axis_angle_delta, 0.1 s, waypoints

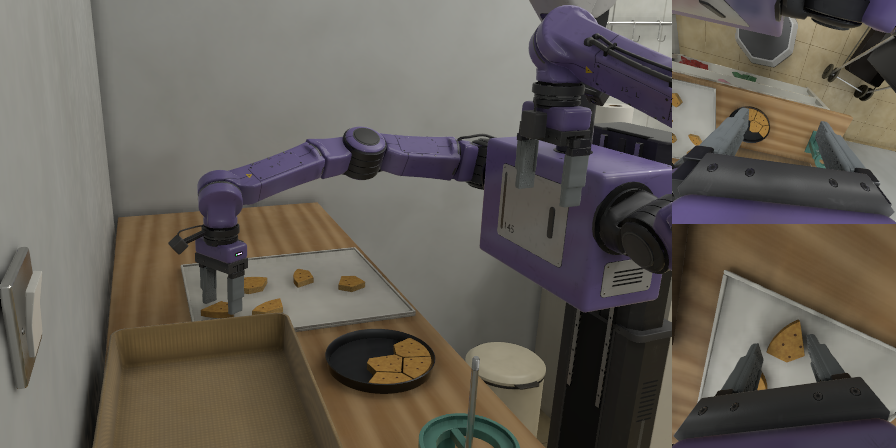R 681 -179 34, 3 2 -100, 52 -86 0, 63. L 260 200 318, 0 0 -100, 0 100 0, 94. Base. Camera 866 954 566, -33 -89 -32, -94 34 1

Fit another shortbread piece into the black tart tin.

right position: 0.0 0.0 -0.5; rotation: 0.26 0.40 -0.88 0.3
left position: -0.1 0.0 0.0
base: 0.0 0.0 0.0
